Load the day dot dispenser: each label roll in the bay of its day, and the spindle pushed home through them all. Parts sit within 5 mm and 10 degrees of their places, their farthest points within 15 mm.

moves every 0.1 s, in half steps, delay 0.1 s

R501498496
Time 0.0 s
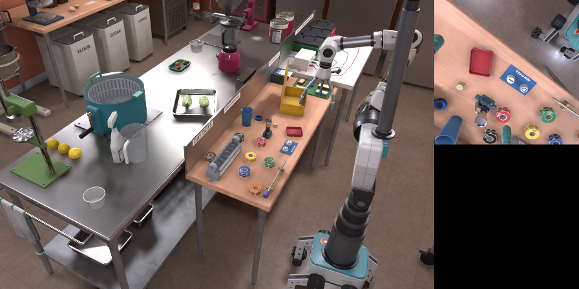C539 R636762668500600500464500407175t500404700i583548700m417548700e721670648

Rt500506500i495497500m505497500
Rt500512500i490494500m510494500e505516514
R500496498500502500500t500512500i490494500m510494500
Rt500511500i491495500m509495500
Rt500511500i490495500m510495500
R501498496t500511500i491495500m509495500
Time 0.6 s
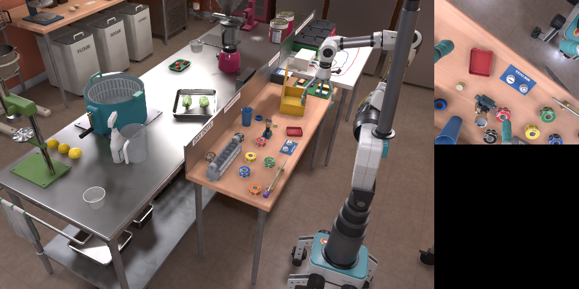C539 R636762668500600500464500407154t500417700i572541700m428541700e721672649

Rt500511500i491495500m509495500
Rt500511500i491494500m509494500
Rt500511500i491494500m509494500
Rt500511500i490494500m510494500
R501496496t500511500i490495500m510495500
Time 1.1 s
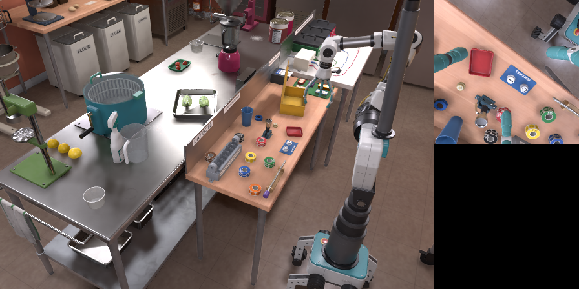C539 R636762668500600500463500407114t500438700i555532700m445532700e721672649

R501494494t500511500i490495500m510495500
Rt500511500i490494500m510494500
Rt500505499
Rt500520496i475486495m525486495
Rt500501500i498499500m502499500
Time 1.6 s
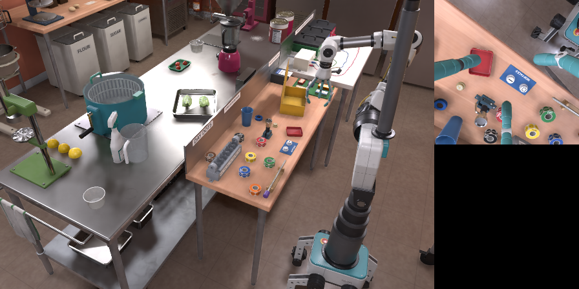C539 R636761668500600500463500407081t500454700i541524700m459524700e722671649

hold
hold
hold
B502504493
B506512477
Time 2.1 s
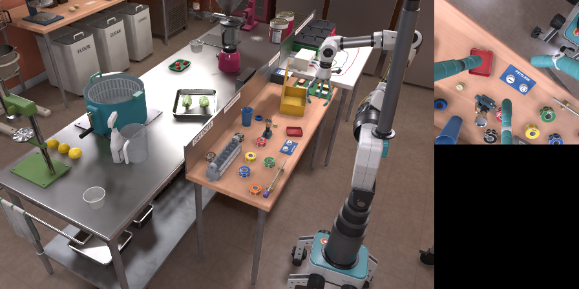C539 R636761668500600500463500407075t500456699i538522700m462522700e722671649

B511521461
B514525454
B512523459
B507514473
hold
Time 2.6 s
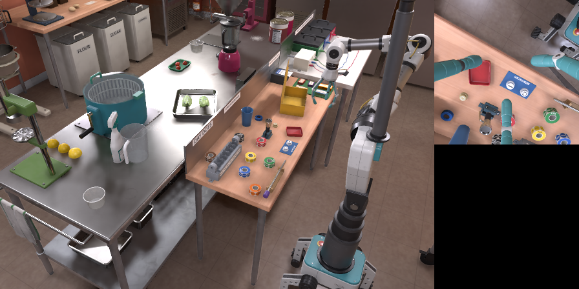C539 R643761663500600500452500412075t500456699i538522700m462522700e726671633

hold
hold
hold
hold
hold
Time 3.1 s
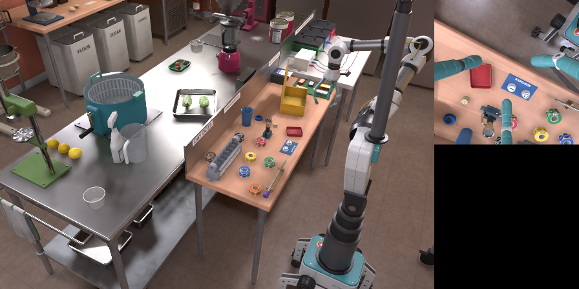C539 R645762665500600499450499413075t500456699i538522700m462522700e728672633

hold
hold
hold
hold
hold
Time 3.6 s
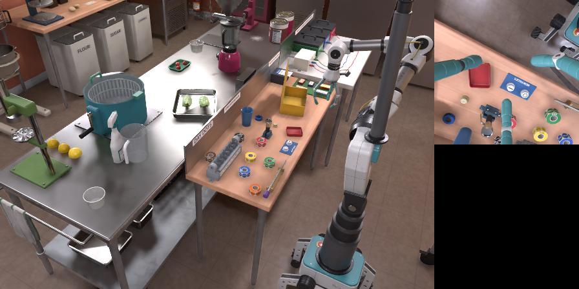C539 R645761663500600500450500413075t500456699i538522700m462522700e727671632

hold
R496496493500500502500
R486496489497498505500
R474494481493496511500e500508510
R460492476488496516500e499510512
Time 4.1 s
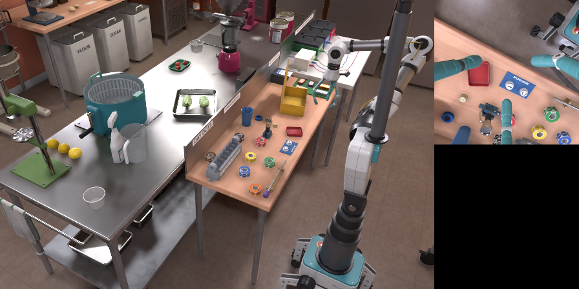C539 R644761663499600499450499413075t500456699i538522700m462522700e727672632

R448488469485496519500e499510514
R435484462482494524500e500516518
R424476457478494532500e501520523
R413468453475494537500e502522525
R403456450471494543500e501526529
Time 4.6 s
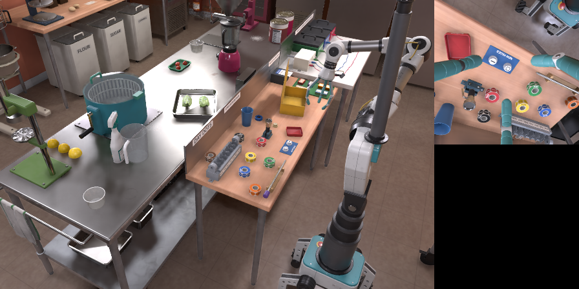C539 R630758655482597486456480413075t500456699i538522700m462522700e726673635

R394444452471496546500e498528533
R387432455468498550500e498532534
R384416462467502554500e498536536
R382402470464506557500e500540537
R384390485461510561500e499542539
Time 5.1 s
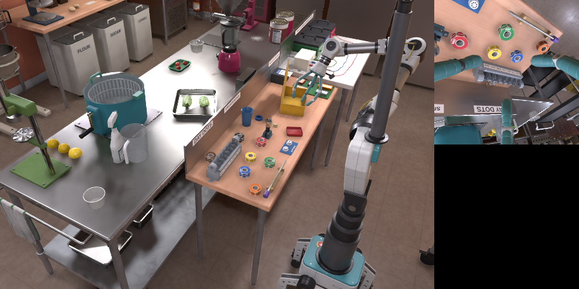C539 R605744645452581466470448420075t500456699i538522700m462522700e725677641

R388380502461514561500e499546541
R394372522461520561500e499548541
R402368541460524558500e495546540
R412370557460526556500e491540537
R422376568463526551500e488534534
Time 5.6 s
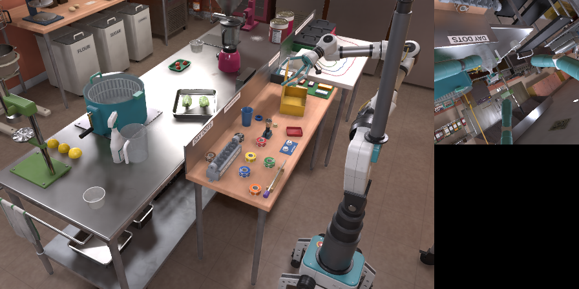C539 R582719646423546456488422439075t500456699i538522700m462522700e723684648

R432382572467526546500e482526531
R439388574471524543500e475516527
R445394577474524539500e472508524
R448404582475524537500e466502523
R451418587476524533500e464502522
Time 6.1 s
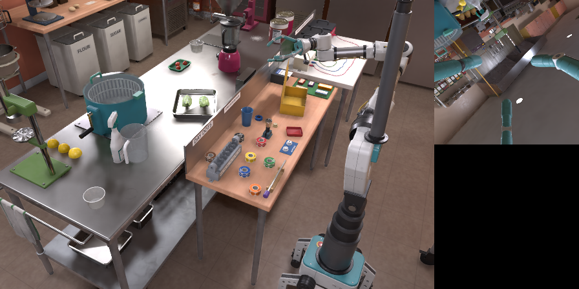C539 R565690664407506465509409460075t500456699i538522700m462522700e718687654

R454434592477526529500e464504522
R457448597476528525500e464504522
R459464595475530521500e464506522
R461480596474530516500e464506522
R462498592473530512500e462508522
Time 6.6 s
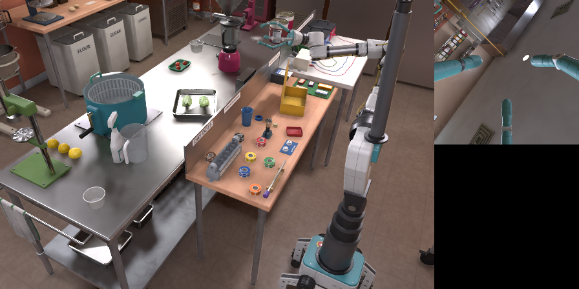C539 R555677686403483484521406474075t500456699i538522700m462522700e710686658

R463512586473528508500e462508520
R465526578472528506500e462508520
R465536570473526502500e463506518
R466544558473522500500e465508518
R466552547474520496500e465510518
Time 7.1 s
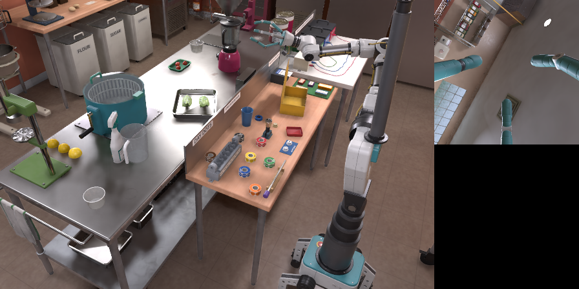C539 R547681705403477506522403488075t500456699i538522700m462522700e702686662

R468556540475518494500e467510517
R468560530475516492500e468510515
R471562518475512492500e470514515
R471562510475510492500e472516516
R472558504478508491500e474516514
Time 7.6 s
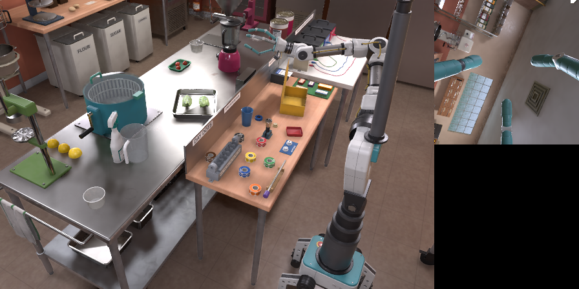C539 R541693714404482520518402502075t500456699i538522700m462522700e694687664

R474552498480506491500e476516515
R478550491481504492500e478516513
R480546489483502492500e482518514
R482540488485502492500e485518513
R485532486487502495500e487516511
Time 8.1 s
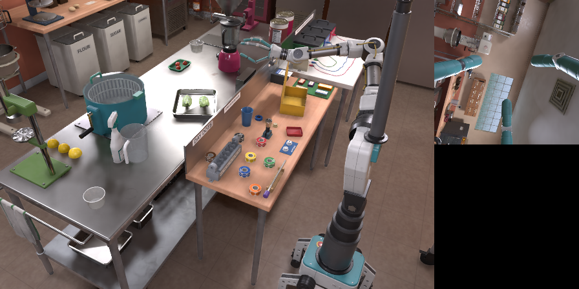C539 R535706715404492526513402516075t500456699i538522700m462522700e689688666

R487528487489500495500e488514509
R489522487493500496500e490512508
R492514490495500497500e494514509
R496508491e496512507
hold
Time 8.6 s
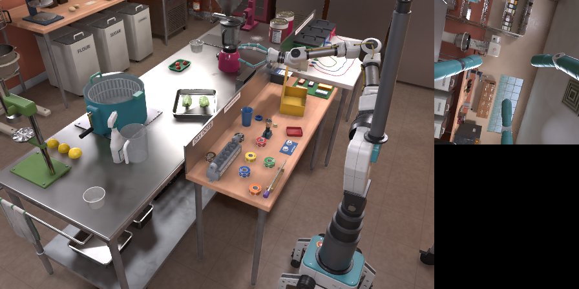C539 R532712713404497527510403523075t500456699i538522700m462522700e687689667

hold
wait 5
R501494494
hold
hold
hold
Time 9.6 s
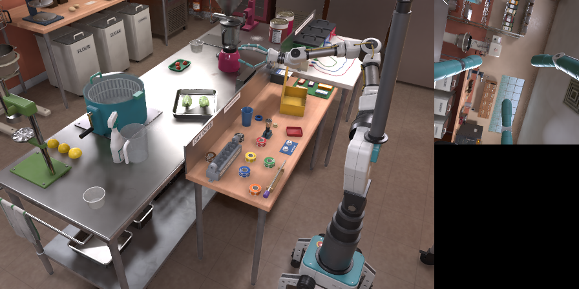C539 R532713713404497527509403524075t500456699i538522700m462522700e686689667

hold
R503496497
R506496499498500500500
R513498507496500501500
R523498514496500501500
R532500522494500501500
R541500528492500500500
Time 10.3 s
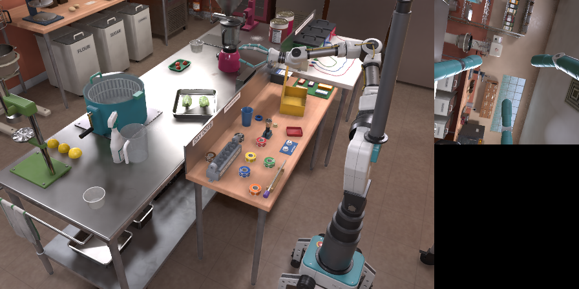C539 R534713714404498527510404526075t500456699i538522700m462522700e688690668

R549504534487500501500
R557510538485500501500
R563516539483500502500
R567524540481500502500
R569532537477498501500
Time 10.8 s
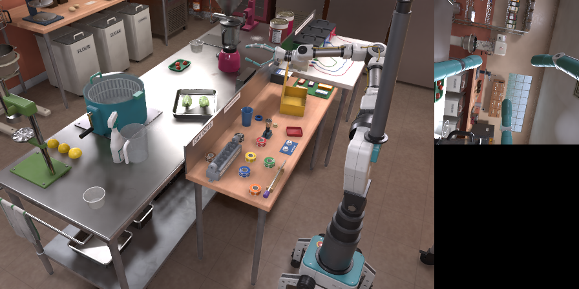C539 R544715722404499527510407534075t500456699i538522700m462522700e697696669

R570542533475496500500
R568552526471494499500
R559564518469492501500e550590508
R550574508465488500500e543602508
R539586493463484500500e535616510
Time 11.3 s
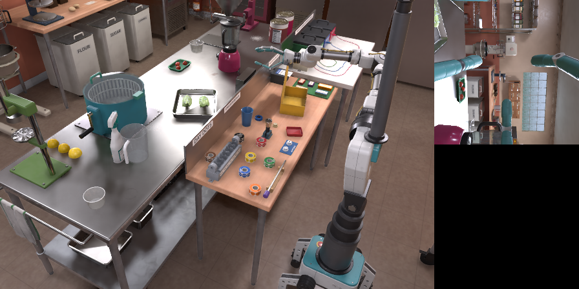C539 R557724729403503525510413549075t500456699i538522700m462522700e709709669

R524594477459482499500e522624511
R506602458459478499500
R486606437458472496500e489630510
R466606416458466496500e473630512
R450600392458460494500
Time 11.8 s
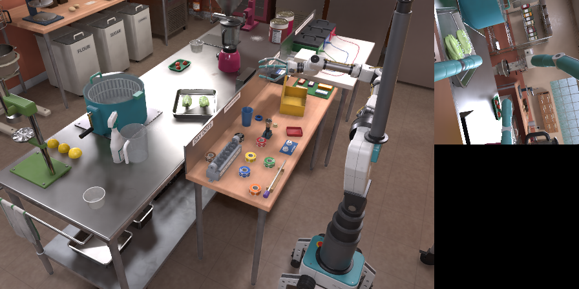C539 R562746724401509509500433574075t500456699i538522700m462522700e713732671

R430592368461456493500
R415584346463452489500e417616511
R405572328466446486500e397604511
R401558308471442483500e380588511
R401544292478438478500e365574507
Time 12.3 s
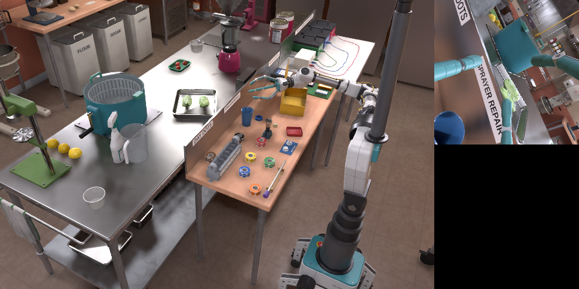C539 R548766695404513474471457586075t500456699i538522700m462522700e701756673

R404532280485436476500e353556504
R414520274492434473500e342536500
R424512272501434469500e337518494
R440504274510434467500e334498488
R454500284520436468500e334478481
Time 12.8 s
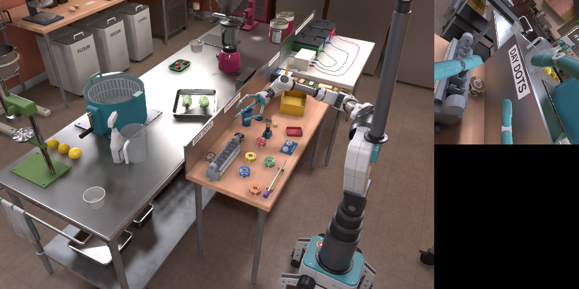C539 R530775647429522433429475566075t500456699i538522700m462522700e670767674

R470498298529440466500e337460476
R484496315537444466500e343444469
R496496335545448465500e351432463
R505496357551454469500e360420457
R510496381556460470500e372412451
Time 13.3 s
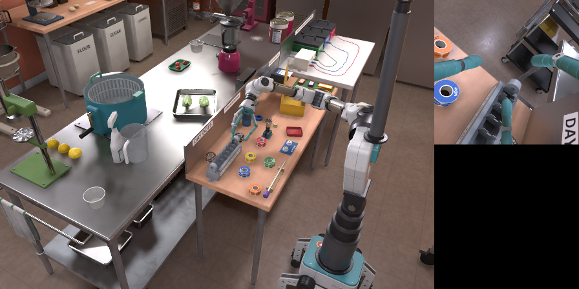C539 R526777605472550418404488526075t500456699i538522700m462522700e636759669

R512496404562466473500e383404446
R513492427565472476500e395400440
R515490446567476479500e408400437
R515486464568480481500e419402434
R513482478567484485500e430404432
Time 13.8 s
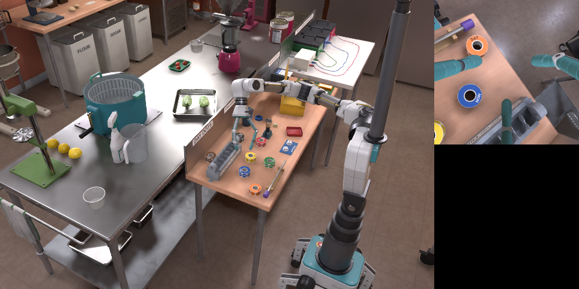C539 R530779588501580440400501500075t500456699i538522700m462522700e612739658

R511476490566488489500e440410432
R508470500563492492500e452414435
R505466505561494496500e463422440
R504464509554496498500e468430443
R504462509549498499500e474440446
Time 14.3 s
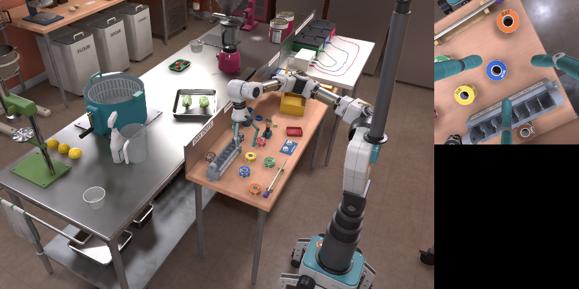C539 R533775588514598488401513494075t500456699i538522700m462522700e599720644

R504464509543500500500e479448452
R502466509537500500500e485456459
R503472507531500501500e486466464
R501476506524500502500
R501482502516500502500
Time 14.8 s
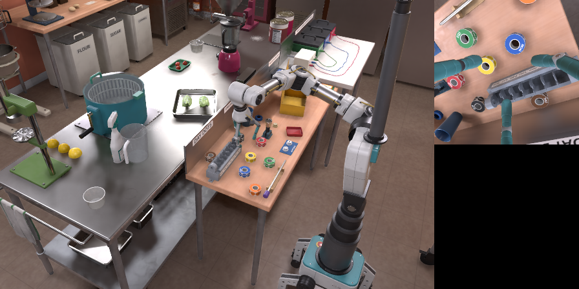C539 R533768593514597518401515498075t500456699i538522700m462522700e595709635

R500488500510500500500
hold
hold
hold
hold
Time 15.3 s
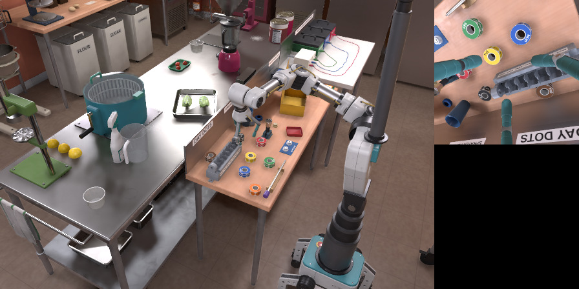C539 R533766594514596526401515499075t500456699i538522700m462522700e594707632

hold
R503500497
R502500499
hold
R500500498
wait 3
R503526497t500501500i499499500m501499500
R505556497
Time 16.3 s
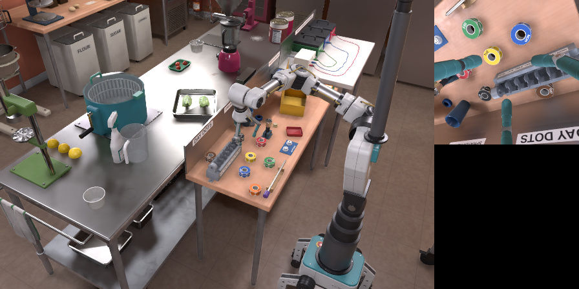C539 R533766594514596526401515499075t500456699i538522700m462522700e594707632

R508592500
R510614502
R512626503e509464498
R512630503500502500500e509460496
R511622505e503482497
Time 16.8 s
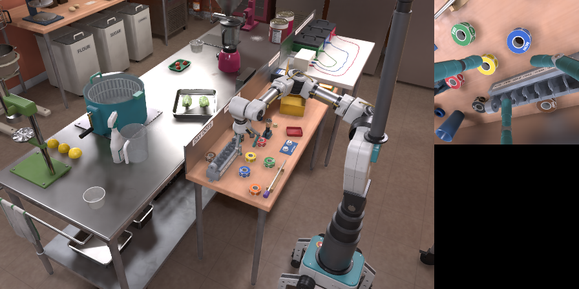C539 R534782594514596526401515499073t500457700i537521700m463521700e594714635

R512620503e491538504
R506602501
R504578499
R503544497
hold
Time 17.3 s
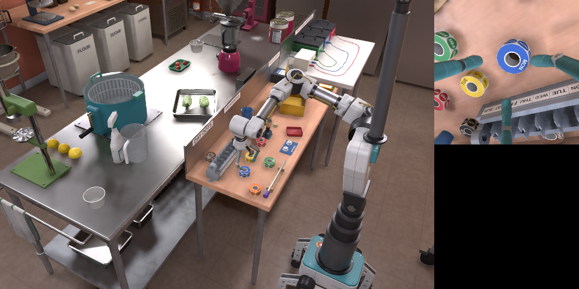C539 R536807595515596526401515500073t500457700i537521700m463521700e593715634

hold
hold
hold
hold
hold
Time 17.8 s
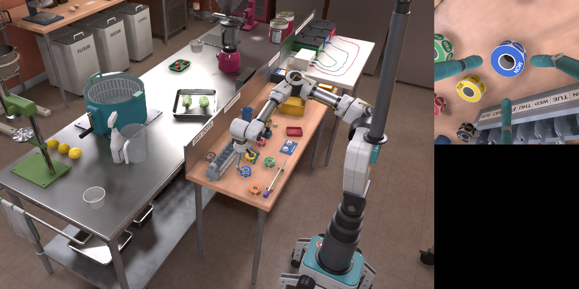C539 R536811595514596526401515500073t500457700i537521700m463521700e593717635

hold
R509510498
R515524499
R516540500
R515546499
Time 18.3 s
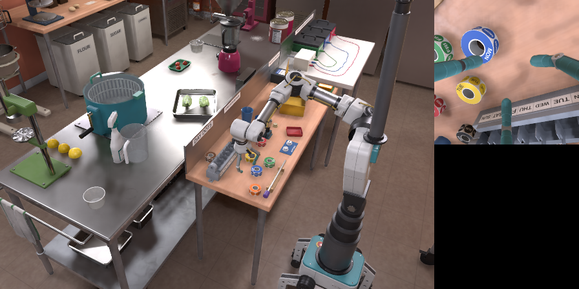C539 R537813595514596526401515500073t500457700i537521700m463521700e593718635

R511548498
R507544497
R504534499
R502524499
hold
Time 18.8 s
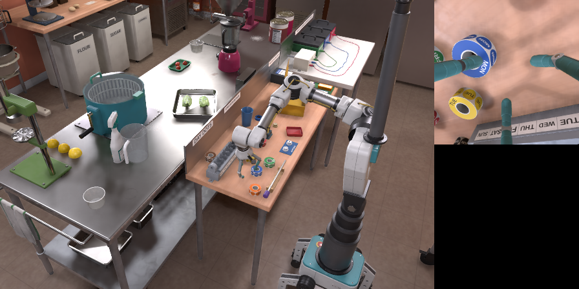C539 R539822596514596526401515500073t500457700i537521700m463521700e593723636

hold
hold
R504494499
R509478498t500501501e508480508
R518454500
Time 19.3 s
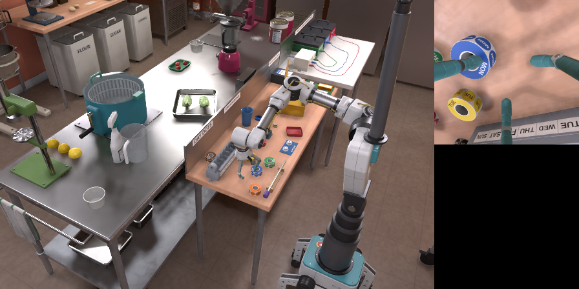C539 R539823596516595526401516500073t500457699i537521700m463521700e592724635

R533434502
R549432503500500502500
R561446504500500502500
R557468503
R547488503
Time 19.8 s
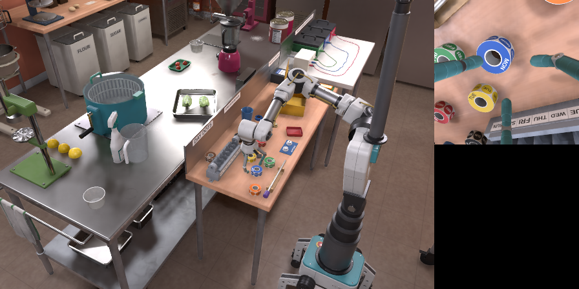C539 R545813596514596525401515499073t500458700i537521700m463521700e598716641

R529498501500500500500
hold
hold
hold
hold
R500512498
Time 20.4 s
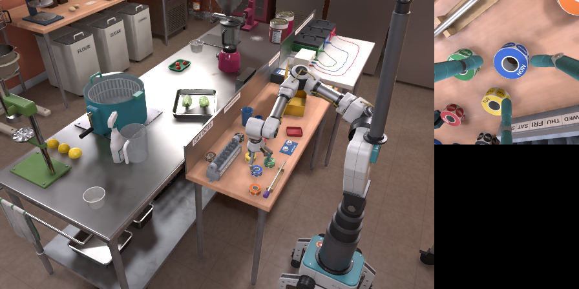C539 R552811597513596525401514499073t500458700i537521700m463521700e601714644

R500526498
R500544498
R500550500e492528498
R500550498e492528498
R500544498e494524499
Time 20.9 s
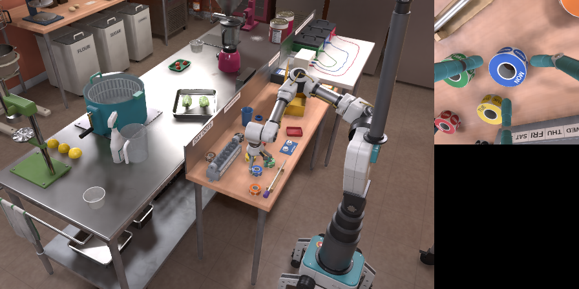C539 R552818597514596525401514499073t500458700i537521700m463521700e600718644

R501536496e494522499
R500524498
R500514498
hold
hold
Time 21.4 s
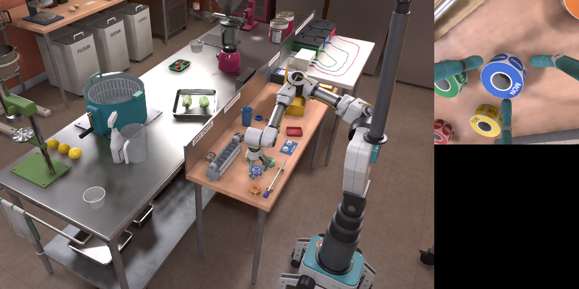C539 R552825597513596525401514499072t500458700i537521700m463521700e598722644

Ri500501500
Ri501501500
R502500499500500498500
Ri501502500
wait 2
Rt500505500i496498501m505498500
hold
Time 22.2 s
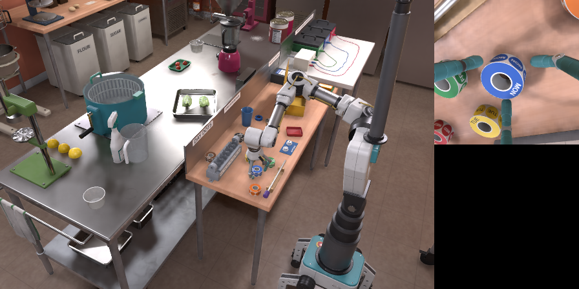C539 R552825597514596525401515499073t500458700i537521699m463521700e598722644

Rt500505500m505497500
Rt500506500i496497500m505497500
Ri495497500m500499500
Rt500500499
Ri495497499
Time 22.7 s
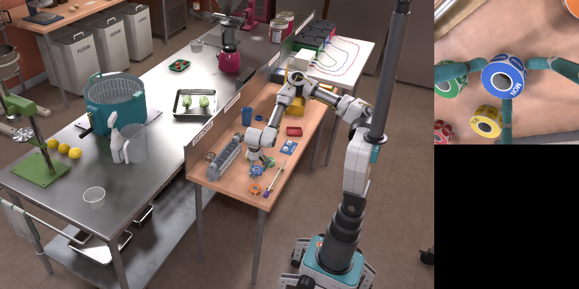C539 R552825597514596525401515499061t500464700i531518700m467519700e598722644

Ri495497500
hold
Ri499500500m502499499
Rt500506499i493496498m509495498
Rt500512498i487492496m516492497
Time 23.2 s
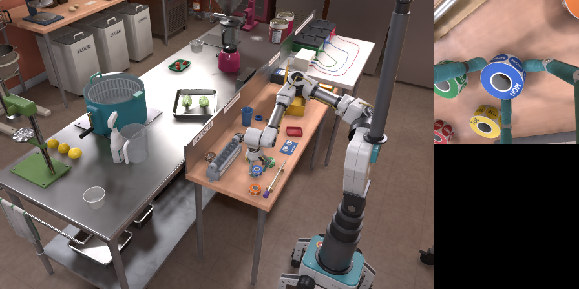C539 R552825597514596525401515499058t500463699i526515700m466519700e598722643

Rt500515497i483490494m519490495
Rm518489496
R500488498t500513498i483491495
R500470498
R499442498495500503500
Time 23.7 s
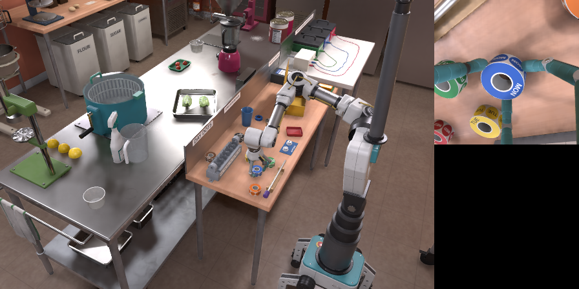C539 R552825597514596525401515499054t500465699i525514699m468519699e598722644

R498412500490500506500
R495394503481500510500e553452545
R492394506472500516500e572460562
R486408507462500520500e583478573
R479426509458500521500
